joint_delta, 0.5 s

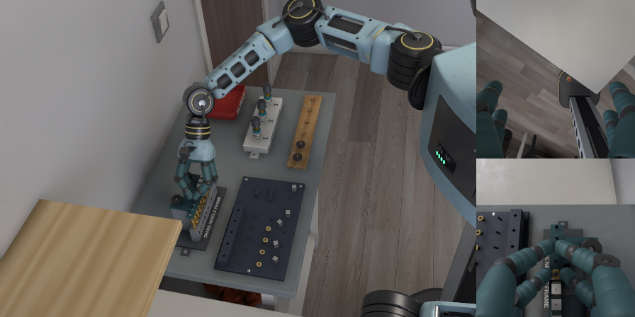R joints 91 71 -110 83 -56 48 -150, 547 -355 117, 33 46 -82, 82 -58 0, 0, tips 19 -7 130, 19 6 130, -19 12 131, -19 -11 131. L joints 151 46 -147 109 -55 75 -52, 443 260 285, 0 0 -100, 0 -100 0, 112, tips 19 66 131, 19 -66 131, -19 -66 131, -19 66 131. Torso joints 778. Base. Camera 628 460 1072, -16 -66 -73, -93 35 -11

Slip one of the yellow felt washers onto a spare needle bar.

R503500501500499504502516t500491501i500511501m500505500r500494500 B500500500
